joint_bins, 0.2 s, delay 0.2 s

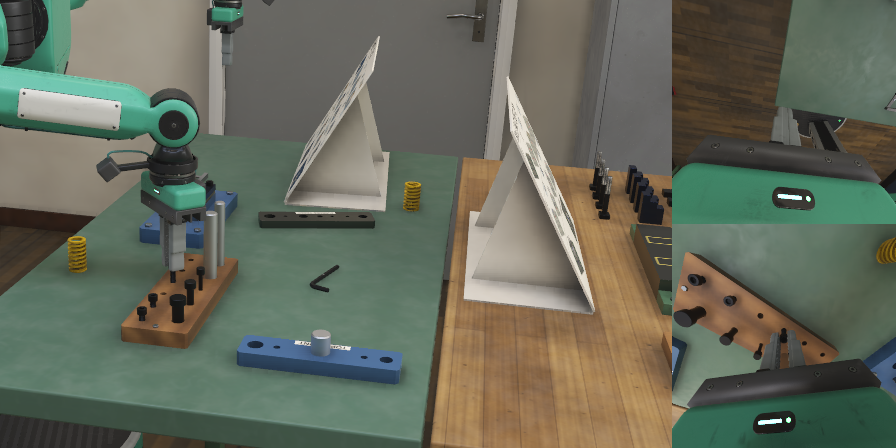R joints 92 104 -100 107 -93 82 -24, 359 -646 57, 0 0 -100, -46 89 0, 12. L joints 100 59 -90 121 98 -94 46, 481 262 182, 0 0 -100, -29 -96 0, 0. Torso joints 623. Base. Camera 363 -1947 582, 16 93 -34, 99 -16 5

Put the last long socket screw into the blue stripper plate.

135 129 138 136 132 144 107 0 129 128 128 128 129 127 128 0 127 128 128 128
